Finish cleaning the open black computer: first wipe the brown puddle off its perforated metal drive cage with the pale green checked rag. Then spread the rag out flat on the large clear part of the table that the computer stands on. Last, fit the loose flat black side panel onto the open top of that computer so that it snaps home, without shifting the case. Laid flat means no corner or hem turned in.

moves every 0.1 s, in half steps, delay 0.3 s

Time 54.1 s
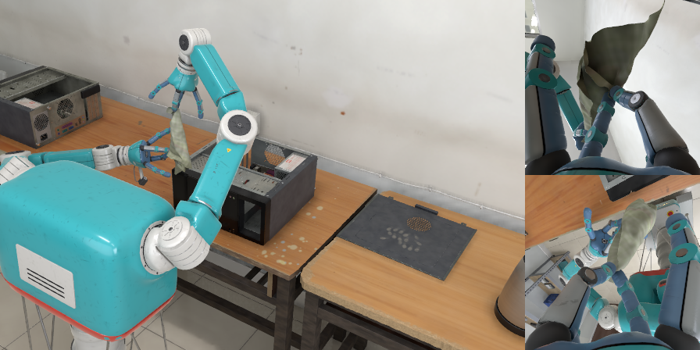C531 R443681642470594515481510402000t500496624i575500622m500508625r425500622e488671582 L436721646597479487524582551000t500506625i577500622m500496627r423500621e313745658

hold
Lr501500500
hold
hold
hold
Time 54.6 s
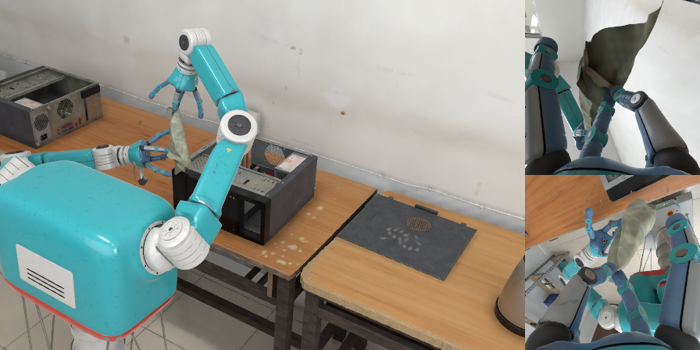C531 R443681642470594515481510402000t500496624i575500622m500508625r425500622e488671582 L436721646597479487524582551000t500506625i577500622m500496627r424500622e313745658

hold
R498498499 L496496501504500499500
R491500505504496499500 L484494511525502499500
R482504511508492498500 L467490524549502503500
R474506520513488496500 L447484540578504503500
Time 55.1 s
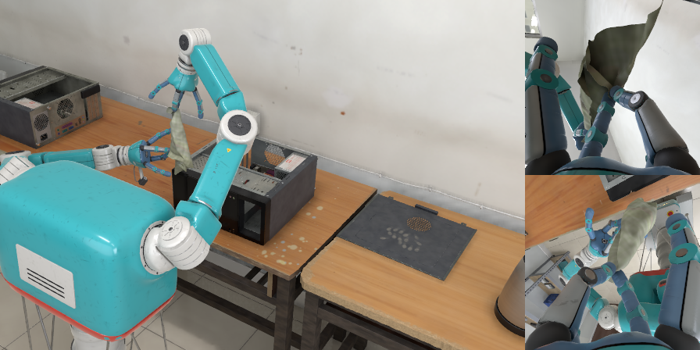C531 R443682642470594515481510402000t500496624i575500622m500508625r425500622e488671582 L436721647597479487525582552000t500506625i577500622m500496627r425500622e313745658

R470510525519482495500 L433482550601506503500
R466512526519480493500 L427480551611506505500
R464512527519482493500e483502507 L427480551611506505500
R466512526519482493500 L429480551609506505500
R466514528519482493500 L429480551609506505500
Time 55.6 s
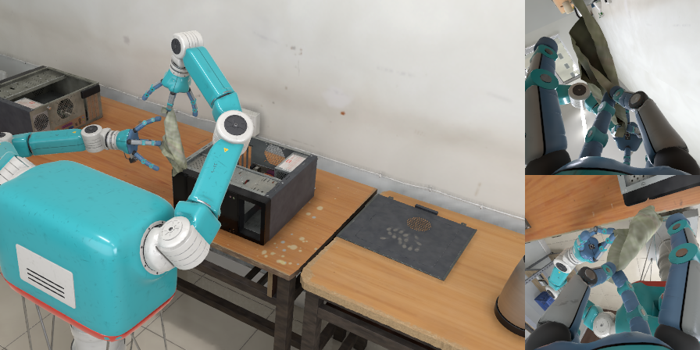C531 R436685649472593523495523403000t500496624i575500622m500508625r425500622e485673585 L421718657597498474526522594000t500506625i577500622m500496627r425500622e299725656

R469518531521482492500 L429482553604506507500
R470522535523482492500 L433484552593506507500
R473526538523484492500 L442486553574504511500
R474530542525484491500 L451492557552502515500
R478534548526484489500 L459494563532498518500
